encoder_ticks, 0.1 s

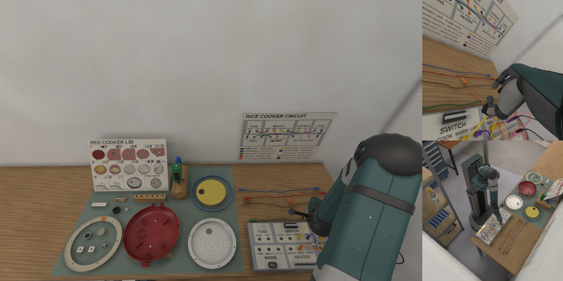R joints 26 45 132 -45 8, 495 -189 165, 21 -2 -98, 83 -52 19, 12, tips 17 28 106, 17 66 108, 6 43 74. Torso joints 800. Base. Camera 23 182 959, 74 8 -66, 10 -99 0
2342,2559,3553,1532,2134,12,17,28,106,17,66,108,6,43,74,800,0,0,2048

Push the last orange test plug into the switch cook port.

2346,2586,3521,1552,2238,12,17,27,106,17,66,108,6,43,74,800,0,0,2048
